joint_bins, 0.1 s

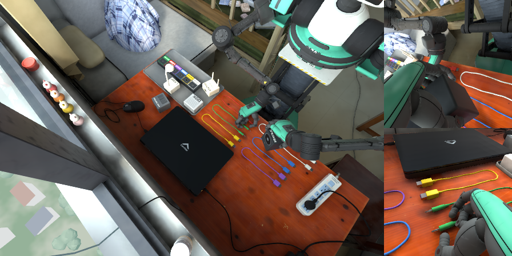R joints 69 31 -96 118 10 -90 144, 464 -6 -1, 34 39 -86, 76 -65 1, 17, tips 18 25 107, 17 69 108, 6 44 74, -10 40 66, -21 39 60. L joints 96 44 -86 86 124 -88 -86, 478 130 147, 1 0 -100, 61 79 0, 59, tips 16 -10 124, 22 -84 125, 4 -84 125, -12 -83 122, -27 -82 109. Torso joints 212. Base. Camera 906 104 878, -26 -31 -91, -71 70 -3

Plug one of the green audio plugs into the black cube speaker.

128 128 128 128 128 128 128 44 128 128 128 128 128 128 128 128 128 128 128 128 128 128 128 128 128 128 128 128 128 128 117 128 128 128 128 128 128 128 128 128 128 128 128 128 128 128 128 128 128 128
